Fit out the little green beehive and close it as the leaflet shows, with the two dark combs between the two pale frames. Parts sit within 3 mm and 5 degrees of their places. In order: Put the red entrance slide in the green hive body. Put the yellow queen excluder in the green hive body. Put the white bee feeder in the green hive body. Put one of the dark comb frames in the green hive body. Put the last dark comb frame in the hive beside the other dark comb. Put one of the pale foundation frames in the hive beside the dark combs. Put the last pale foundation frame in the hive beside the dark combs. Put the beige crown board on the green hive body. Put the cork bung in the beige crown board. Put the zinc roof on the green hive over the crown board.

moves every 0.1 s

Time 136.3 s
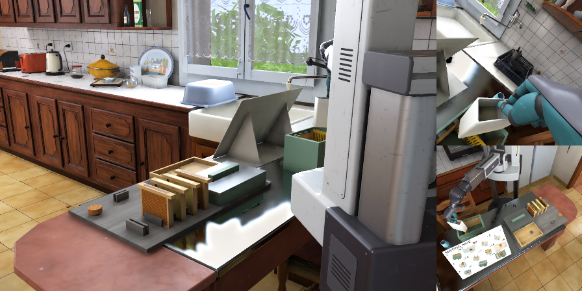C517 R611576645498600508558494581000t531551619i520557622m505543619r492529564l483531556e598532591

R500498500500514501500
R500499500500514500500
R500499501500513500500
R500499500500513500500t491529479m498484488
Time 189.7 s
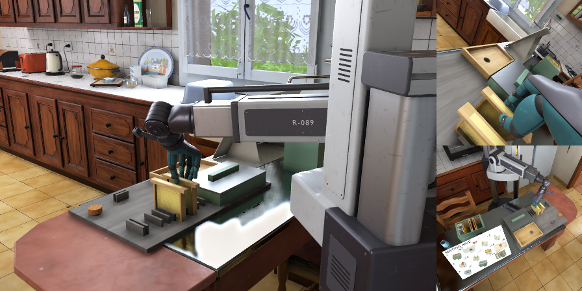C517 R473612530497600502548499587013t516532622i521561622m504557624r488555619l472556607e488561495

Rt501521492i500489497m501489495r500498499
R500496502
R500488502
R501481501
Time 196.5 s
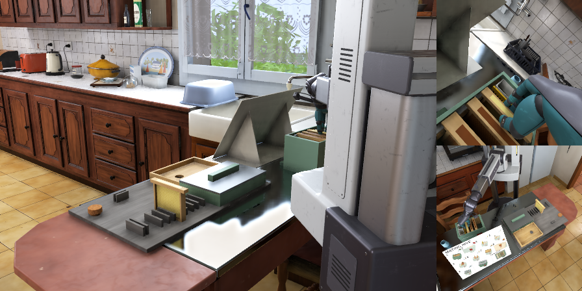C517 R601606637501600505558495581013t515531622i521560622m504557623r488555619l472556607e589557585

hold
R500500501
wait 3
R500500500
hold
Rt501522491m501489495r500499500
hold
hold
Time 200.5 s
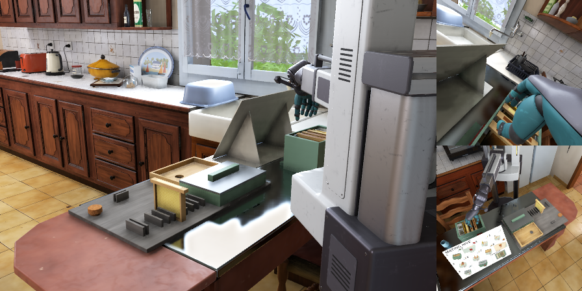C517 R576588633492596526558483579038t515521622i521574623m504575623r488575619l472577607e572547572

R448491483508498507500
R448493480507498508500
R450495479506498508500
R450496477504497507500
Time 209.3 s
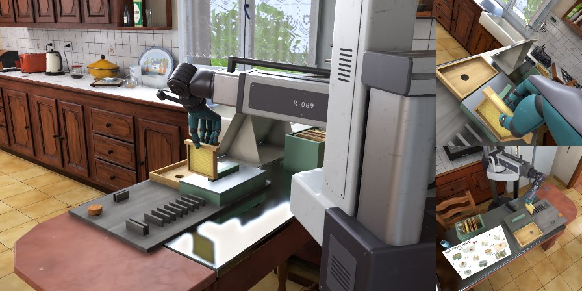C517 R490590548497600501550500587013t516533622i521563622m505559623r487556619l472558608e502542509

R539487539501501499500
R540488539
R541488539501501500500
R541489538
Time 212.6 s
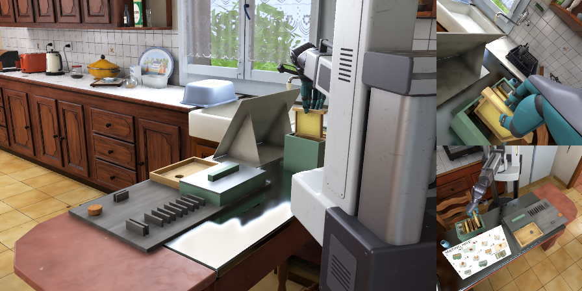C517 R582581620499600503556498583013t516533622i521562623m504559623r488556619l472558608e574535569

R502516500502501505500
R502525500
R501532501500501503500
R500534501499500503500
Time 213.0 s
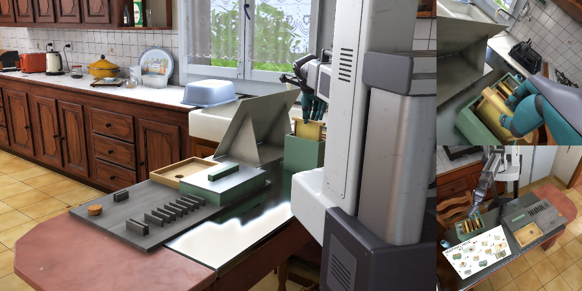C517 R582592619493600504557501582013t516533622i521562623m504559623r488556619l472558608e577543568

R501533501499500504500
R501527501500500503500
R501520501500500503500
R501513501
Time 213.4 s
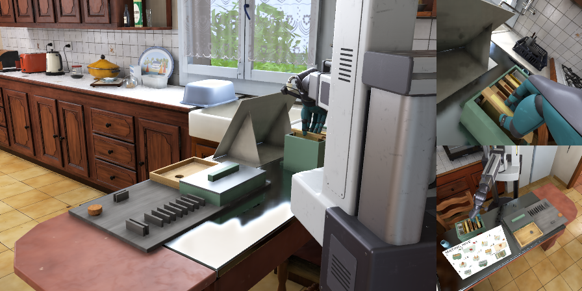C517 R582602620489599504556503582013t516533622i521562623m504559623r488556619l472558608e578552568

R501508501
R501504500
R501502499
R501503499499500499500
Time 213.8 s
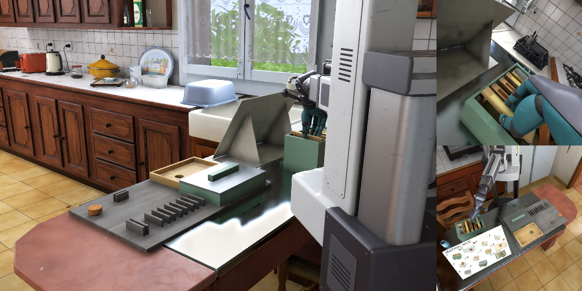C517 R582604619489599504556503582013t516533622i521562623m504559623r488556619l472558608e579554568

R501504501498500498500
R500504502r500499500
R499504502499500499500
R500505501499500499500
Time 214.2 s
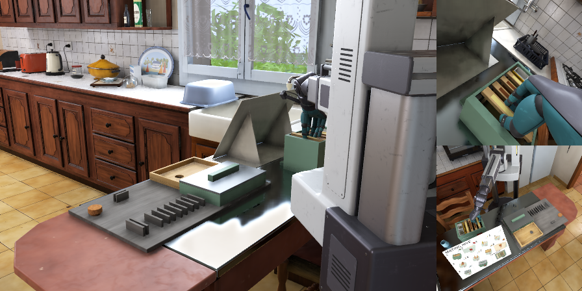C517 R582606620491600502557504582013t515533622i521562623m504559623r488557619l472558608e578555569

R500504501r500497499
hold
R500501501
hold
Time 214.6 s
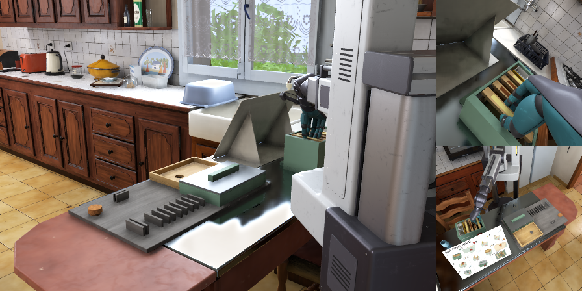C517 R582606620491600501557504582013t515533622i521562623m504559623r488556619l472558608e578555570

hold
Rt496494500i500504501m500504500r501504500l501504500
Rt496491500
Rt496490499l501504500
Rt496488500i500504501m501504500r501504500l500506500
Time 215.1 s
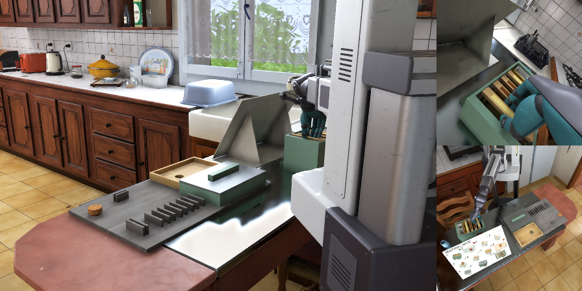C517 R582606620491600501557504582016t514532621i521566623m504560622r489559619l473562608e578555570

Rt496486501i500501500m501504500r500504500l499506500
Rt497486502i500502500l499505500
Rt498488503i500503500m501506501r498504500
Rt499491504i500501500m500508502
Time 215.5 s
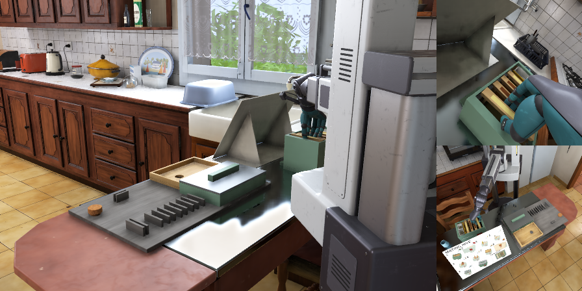C517 R582606620491600501557504582018t513531620i521566623m505561620r489560618l472568608e578555570

Rt501494504m499509503r498505500l500501500
Rt502495504i500497500m498509503r498507502
R501503500t502492504m498509503r498508502
Rt503490503i500499500m497509503r500509502
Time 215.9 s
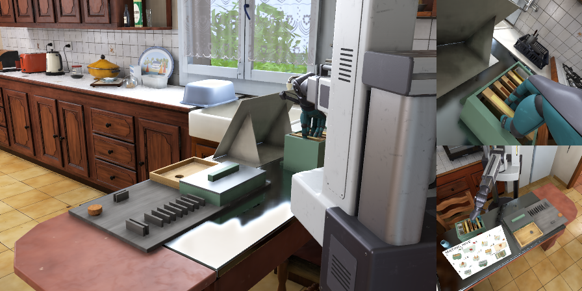C517 R582606619491600501556504582017t513533622i521565623m504563621r487562618l472569608e578555570

Rt502487502i500499499r501509502
Rt502487501i500502500
R501502502t502490500m500509503r502509502
R501500502t502491499i500499500m501509502
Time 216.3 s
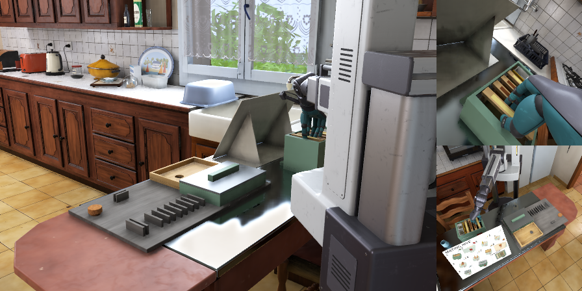C517 R582606619491600501557504582017t514533621i521567623m503563621r488562618l472569608e578555570

R501496502i500497500m502509503
R501493501t501491500i500498500r499509502
R501486502t501492501m502507502r497509502
R501482502t501496501m501506502
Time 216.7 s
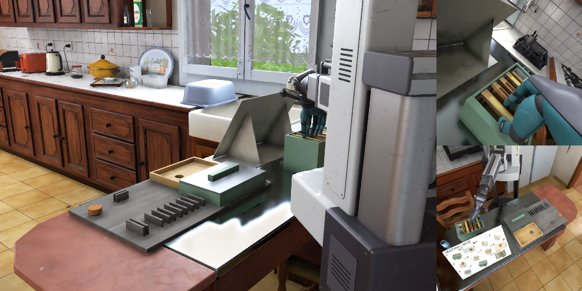C517 R582602619491600501557504582027t515525621i521565623m505570624r488570620l472569608e578552569

R501482501t499502501i500501500m500499500r497501501
R500487500t497505501i500503500m499495499r500496500
R500492501t496505501m498494499r501495499
Rt497503500i500503500
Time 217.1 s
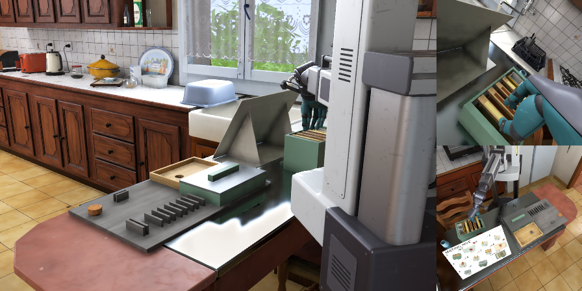C517 R582597619491600501557504582024t513528622i521567623m505567623r487569620l472569608e578547569

R501500501i500502500
Rr500499500
Ri500501500
hold
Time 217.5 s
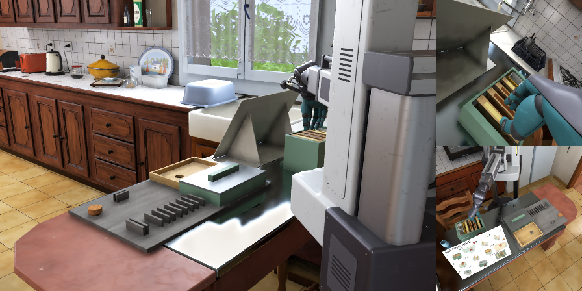C517 R582597619491600501556504582023t512529622i521569624m504566623r487567619l472569608e578547570

hold
hold
hold
hold
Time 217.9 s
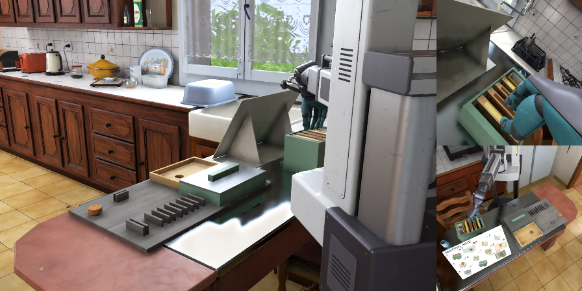C517 R582597619491600501557504582023t512529622i521569624m504566623r487567619l472569608e578547570

hold
hold
hold
hold
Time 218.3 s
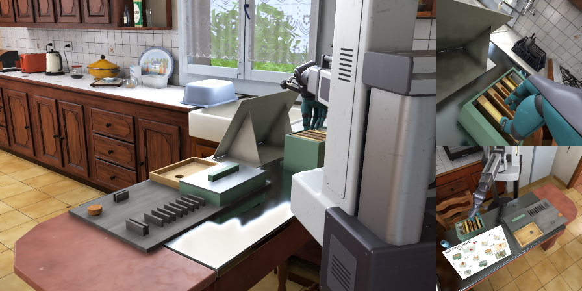C517 R582597619491600501557504582023t512529622i521569624m504566623r487567619l472569608e578547570

hold
hold
hold
hold
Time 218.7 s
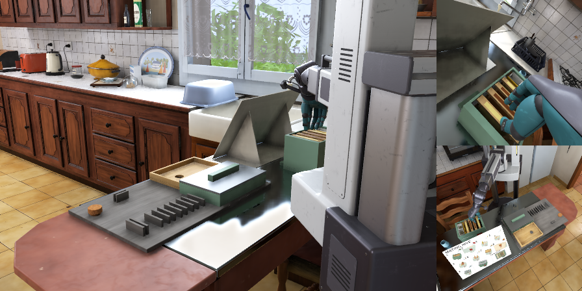C517 R582597619491600501557504582023t512529622i521569624m504566623r487567619l472569608e578547570

hold
hold
R498500501t502500501i500497500r500499500l500499500
R489498501503499500500t503497500i500500499m500504499r500503500l500503500
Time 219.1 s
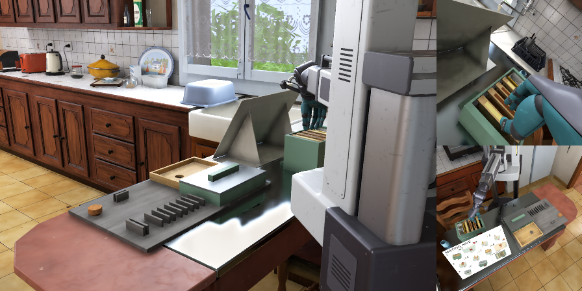C517 R582596620491600501556504582023t513529622i521568623m504566623r487567619l472568608e577547570

R477496501506499500500t503496500i500501499r500504500
R462497498508498500500m500504500
R451500496509498500500l500502500
R445502493509497500500
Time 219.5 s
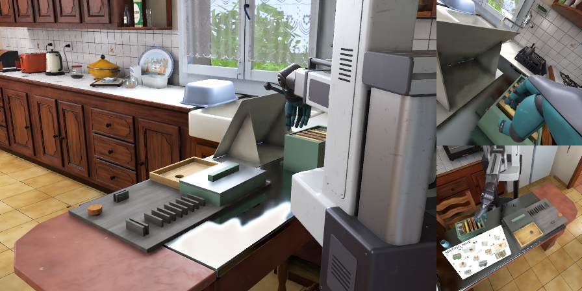C517 R565596619492599513554494584029t515525622i521570623m504570623r487571620l472572608e566549564

R444504491509497501500
R445506489507498501500
R445507488506498501500
R446508487505498501500
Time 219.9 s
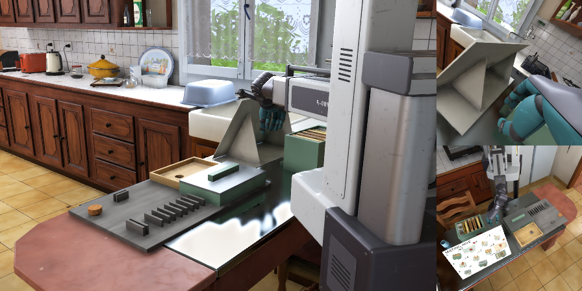C517 R541598615491597523552485584030t515525622i521570623m504570623r487571620l472572608e548554557

R447509485504498501500
R447511484503498500500
R448512483503498500500
R448512482502498499500
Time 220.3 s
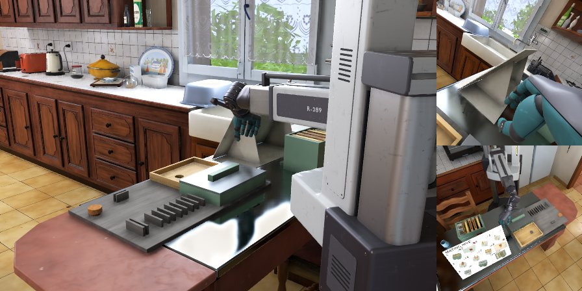C517 R519602608491596528550480585030t515525622i521570623m504570623r487571620l472572608e530559550

R450513481501499499500
R449514481501499498500
R451515480501499497500
R451516478501499496500
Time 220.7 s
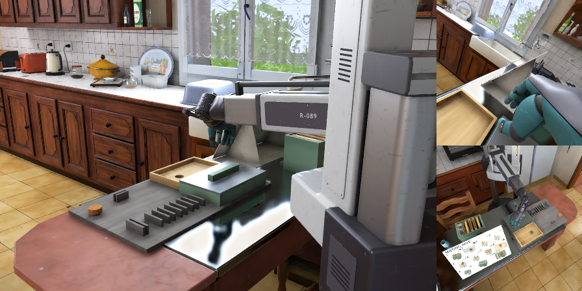C517 R498608599495595530548477585030t515525622i521570623m504570623r487571620l472572608e511565543

R450516477500500495500
R450517477500500494500
R451517476500500492500
R451517475501500490500
